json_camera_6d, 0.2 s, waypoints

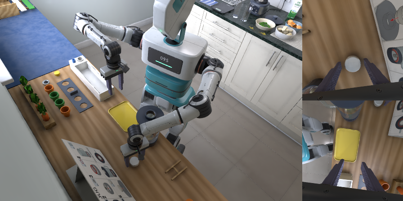R -190 -58 1175, -7 66 75, -77 44 -46, 55. L -86 313 1135, -7 66 74, -87 32 -37, 72. Base. Camera 1939, 7 -66 -75
{"right": {"position": [-0.190, -0.058, 1.175], "rotation": [0.632, 0.607, -0.481, -0.772, 0.438, -0.461], "gripper": 0.055}, "left": {"position": [-0.086, 0.313, 1.135], "rotation": [0.485, 0.676, -0.555, -0.871, 0.321, -0.371], "gripper": 0.072}, "base": [0.000, 0.000, 0.000]}

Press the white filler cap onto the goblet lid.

{"right": {"position": [-0.190, -0.058, 1.175], "rotation": [0.632, 0.607, -0.481, -0.772, 0.438, -0.460], "gripper": 0.055}, "left": {"position": [-0.086, 0.313, 1.135], "rotation": [0.485, 0.678, -0.553, -0.872, 0.324, -0.368], "gripper": 0.032}, "base": [0.000, 0.000, 0.000]}
